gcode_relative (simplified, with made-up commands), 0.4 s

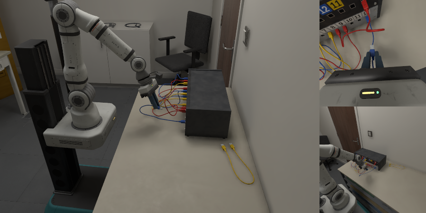R 444 -3 112, 39 -11 -92, -26 -97 1, 12. Base. Camera 629 -1067 745, -13 85 -51, 99 15 -1

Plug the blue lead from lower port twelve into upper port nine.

G91 G1 X72.2 Y58.1 Z10.8 A-0.7 B-3.7 C13.3 S0.2
